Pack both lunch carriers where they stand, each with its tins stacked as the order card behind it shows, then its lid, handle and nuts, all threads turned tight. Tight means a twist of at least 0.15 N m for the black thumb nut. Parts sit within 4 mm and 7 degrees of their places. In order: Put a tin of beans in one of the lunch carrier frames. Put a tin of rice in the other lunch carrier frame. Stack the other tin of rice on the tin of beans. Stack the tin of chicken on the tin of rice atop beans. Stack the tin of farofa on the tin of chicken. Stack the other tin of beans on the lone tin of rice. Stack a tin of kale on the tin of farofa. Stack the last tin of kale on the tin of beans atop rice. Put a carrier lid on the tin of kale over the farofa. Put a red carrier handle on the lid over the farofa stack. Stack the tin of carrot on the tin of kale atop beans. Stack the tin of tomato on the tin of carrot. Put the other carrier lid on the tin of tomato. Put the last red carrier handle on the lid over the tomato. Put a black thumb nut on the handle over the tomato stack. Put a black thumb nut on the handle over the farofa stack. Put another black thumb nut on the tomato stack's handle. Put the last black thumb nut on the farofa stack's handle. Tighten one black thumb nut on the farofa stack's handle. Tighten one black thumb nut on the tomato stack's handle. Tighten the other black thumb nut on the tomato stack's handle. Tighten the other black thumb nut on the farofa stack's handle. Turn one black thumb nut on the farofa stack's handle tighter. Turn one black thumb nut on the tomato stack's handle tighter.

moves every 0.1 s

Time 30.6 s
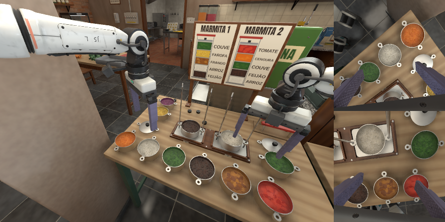C537 R579595321500600501581500441128e626526264 L479582345500600500442500582128e427503291 E500537

R472524462499466501500e505505493 L500513500
R468523465499466501500e501505500 L500513500
R465523467499467500500 L500513500
R464522468500468500500 L500513500
R463521469500470500500 L499513500
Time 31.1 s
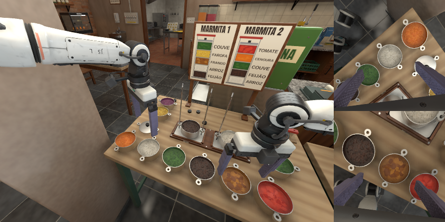C537 R561608303500600501600500500128e626529265 L479589345500600500442500582128e427506292 E500537

R463520469499471500500 L500512500
R464519468499474501500 L500512500e502502501
R467517467499477501500e482502522 L500513500
R475513471500483501500 L501513500
R483509479500489501500 L500514500
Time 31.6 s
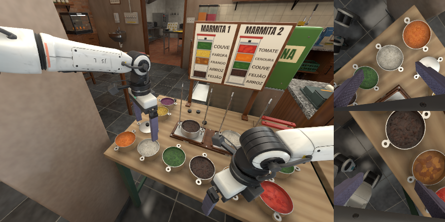C537 R544616286500600500591500541128e617530277 L479596345500600500442500582128e428508294 E500537

R492505489 L500518500
R498502497 L500524500
R500500500500500500500 L500535500
L499544501
L500540500
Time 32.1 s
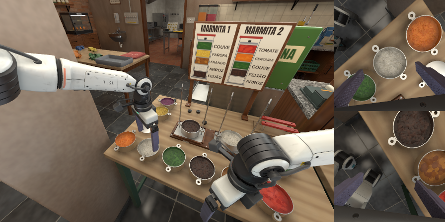C537 R543617284500600500590500544128e616531278 L479614345500600499442500582128e429516297 E500537

L500529500
L500515500
L500505500
hold
hold
L500511500
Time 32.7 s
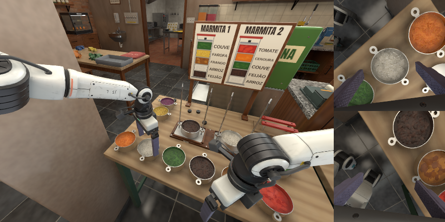C537 R543617284500600500590500543128e616531278 L479619345500600500442500582128e429521298 E500537

L500521500
L500525500e501519504
L499522501500500500469e497521503
L499514500e498514502
L500505500e498505500
